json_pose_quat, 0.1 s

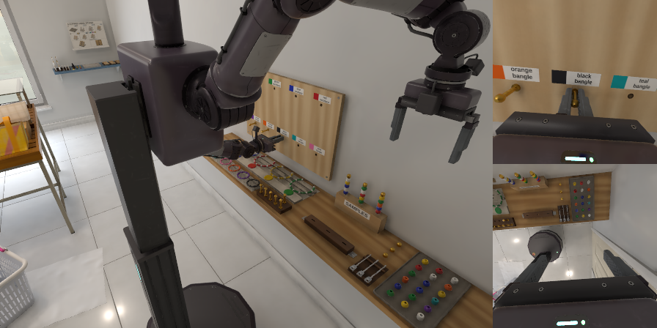R 371 -506 522, 0 0 -100, 0 -100 0, 110. L 648 247 168, 100 0 0, 0 -100 0, 11. Base. Camera -214 -731 793, 48 71 -51, 82 -57 -2
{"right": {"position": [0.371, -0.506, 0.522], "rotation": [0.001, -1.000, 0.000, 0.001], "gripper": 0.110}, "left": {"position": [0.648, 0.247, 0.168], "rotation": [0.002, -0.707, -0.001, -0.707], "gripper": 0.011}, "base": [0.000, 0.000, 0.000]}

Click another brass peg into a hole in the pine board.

{"right": {"position": [0.370, -0.506, 0.522]}, "left": {"position": [0.647, 0.246, 0.168], "rotation": [0.001, -0.706, 0.000, -0.708], "gripper": 0.024}}
